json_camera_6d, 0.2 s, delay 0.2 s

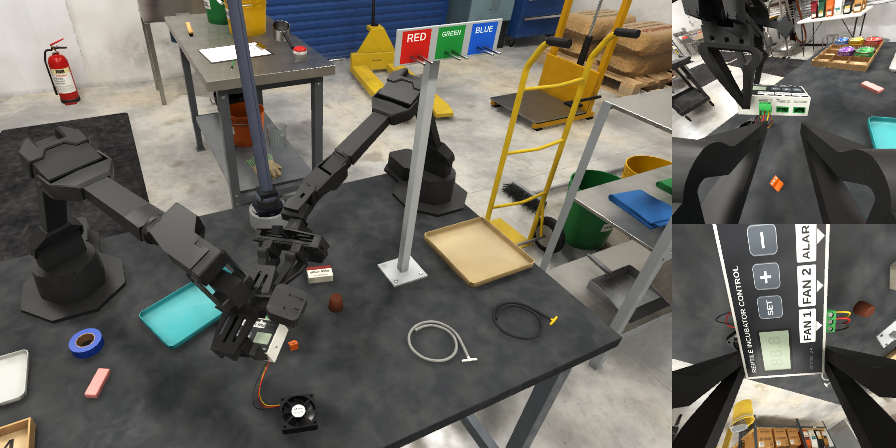R -104 188 755, 33 66 68, 33 -75 57, 60. L -117 110 837, -32 85 -42, -87 -9 49, 30. Camera 742, 2 -80 -60
{"right": {"position": [-0.104, 0.188, 0.755], "rotation": [-0.884, -0.031, 0.466, 0.327, -0.753, 0.571], "gripper": 0.060}, "left": {"position": [-0.117, 0.110, 0.837], "rotation": [-0.380, -0.517, -0.767, -0.868, -0.086, 0.489], "gripper": 0.030}}

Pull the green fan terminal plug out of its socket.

{"right": {"position": [-0.104, 0.188, 0.755], "rotation": [-0.884, -0.032, 0.466, 0.328, -0.752, 0.571], "gripper": 0.055}, "left": {"position": [-0.118, 0.111, 0.834], "rotation": [-0.386, -0.525, -0.758, -0.864, -0.082, 0.497], "gripper": 0.030}}
